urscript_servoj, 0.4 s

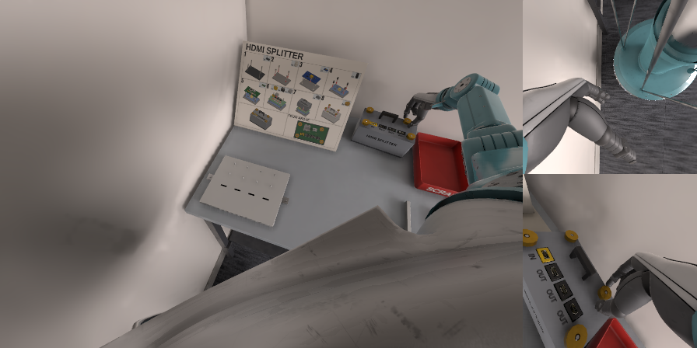R joints 20 55 19 40 56 -51 -26, 381 -749 951, 1 0 -100, 88 -48 1, 18, tips 15 23 124, 15 70 125, 6 43 74. L joints -34 12 -9 80 10 -49 7, -22 257 644, -71 0 -70, -70 3 71, 96, tips 15 12 123, 21 -106 124, 4 -106 125. Torso joints 436. Base. Head -26 57. Camera 94 -30 1479, 49 -23 -84, -43 -90 0
servoj([0.3495, 0.9605, 0.3356, 0.6972, 0.9716, -0.8945, -0.4543]) # right
rq_move(207) # right
set_thumb([0.015, 0.023, 0.124]) # right
set_index([0.015, 0.070, 0.125]) # right
set_middle([0.006, 0.043, 0.074]) # right
servoj([-0.5957, 0.2144, -0.1602, 1.3882, 0.1680, -0.8632, 0.1140]) # left
rq_move(0) # left
set_thumb([0.015, 0.012, 0.123]) # left
set_index([0.021, -0.106, 0.124]) # left
set_middle([0.004, -0.106, 0.125]) # left
set_torso([0.436])
set_base([0.000, 0.000, 0.0000])
set_head([-0.4453, 1.0012])

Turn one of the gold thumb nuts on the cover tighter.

servoj([0.3516, 0.9603, 0.3345, 0.6950, 0.9709, -0.8942, -0.4547]) # right
rq_move(237) # right
set_thumb([0.016, 0.034, 0.123]) # right
set_index([0.016, 0.059, 0.124]) # right
set_middle([0.006, 0.044, 0.074]) # right
set_base([0.000, 0.000, -0.0001])
set_head([-0.4427, 1.0012])
